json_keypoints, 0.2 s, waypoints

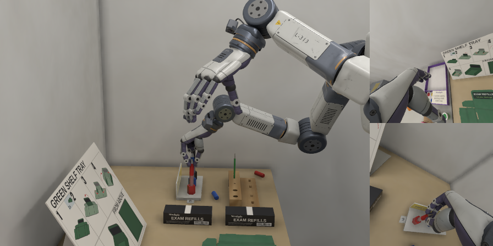R 429 -552 127, 0 0 -100, 70 -71 0, 3, tips 14 36 124, 24 55 125, 5 54 125, -10 42 57, -22 41 51. L 624 -8 452, 0 0 -100, -100 0 0, 96, tips 15 12 123, 21 -106 124, 4 -106 125, -13 -107 122, -28 -104 102. Base. Camera 1090 915 718, -38 -88 -27, -92 40 0
{"right": {"points": [429.3, -552.0, 246.9, 421.3, -543.8, 126.9, 437.6, -560.3, 126.9], "thumb": [14.4, 35.9, 124.1], "index": [24.0, 54.7, 125.2], "middle": [5.5, 53.6, 124.6], "ring": [-10.2, 42.0, 56.6], "little": [-21.7, 41.4, 51.2]}, "left": {"points": [624.3, -8.3, 571.8, 566.3, -8.3, 451.8, 682.3, -8.3, 451.7], "thumb": [15.1, 12.0, 123.1], "index": [21.1, -105.7, 124.2], "middle": [4.0, -106.2, 125.3], "ring": [-12.5, -106.9, 121.6], "little": [-28.1, -104.4, 102.2]}, "base": [0.0, 0.0, 0.000]}

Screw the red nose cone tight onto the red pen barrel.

{"right": {"points": [431.5, -551.2, 246.9, 429.6, -541.5, 126.9, 433.5, -561.1, 126.9], "thumb": [16.6, 47.5, 120.4], "index": [22.3, 47.8, 122.5], "middle": [6.2, 50.9, 122.9], "ring": [-10.4, 42.0, 56.7], "little": [-21.4, 41.4, 51.1]}, "left": {"points": [625.1, -8.4, 571.6, 567.0, -8.4, 451.7, 683.0, -8.4, 451.6]}, "base": [0.1, 0.1, 0.000]}
